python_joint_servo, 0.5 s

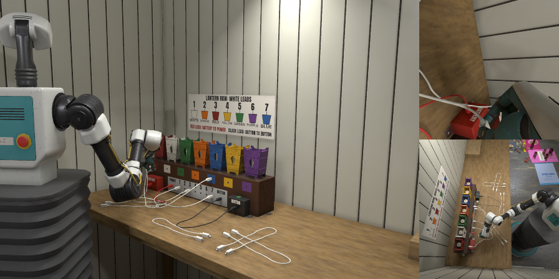R joints 20 15 108 33 -79 -73, 564 -263 136, 57 -27 -77, 38 92 -5, 0, tips 16 37 124, 16 58 126, 7 45 63, -10 43 56, -22 42 51. Torso joints 415. Base. Camera -1153 -689 530, 99 8 -14, 8 -100 0
arm.servo_j([0.354, 0.255, 1.881, 0.577, -1.387, -1.266])
arm.gripper.move(0.000)
arm.move_thumb(0.016, 0.037, 0.124)
arm.move_index(0.016, 0.058, 0.126)
arm.move_middle(0.007, 0.045, 0.063)
arm.move_ring(-0.010, 0.043, 0.056)
arm.move_little(-0.022, 0.042, 0.051)
torso.move(0.415)
base.move(0.000, 0.000, 0.000)

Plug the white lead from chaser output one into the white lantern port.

arm.servo_j([0.427, 0.183, 1.693, 0.346, -1.216, -1.119])
arm.move_thumb(0.019, 0.061, 0.113)
arm.move_index(0.020, 0.033, 0.115)
arm.move_middle(0.007, 0.044, 0.063)
arm.move_ring(-0.010, 0.043, 0.055)
arm.move_little(-0.021, 0.041, 0.052)
